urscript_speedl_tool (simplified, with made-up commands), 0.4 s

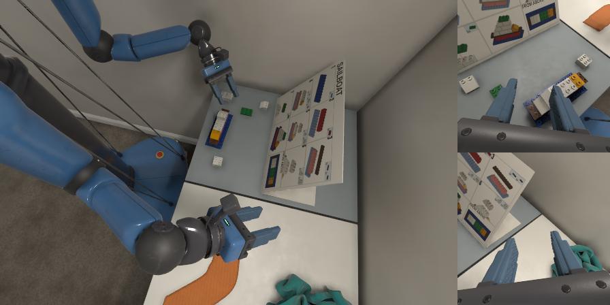R 100 485 51, 84 50 22, 48 -48 -74, 50. L 29 633 495, 45 64 -62, -85 8 -53, 50. Base. Camera 1512, 4 91 40, 100 -5 0

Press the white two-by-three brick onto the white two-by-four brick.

right: speedl(in_tool([0.000, 0.000, 0.000, 0.00, 0.00, 0.00]), a=5)
right: rq_move(119)
left: speedl(in_tool([-0.128, -0.065, -0.032, 0.79, 0.02, -0.73]), a=5)
left: rq_move(121)
set_base([0.000, 0.000, 0.000])
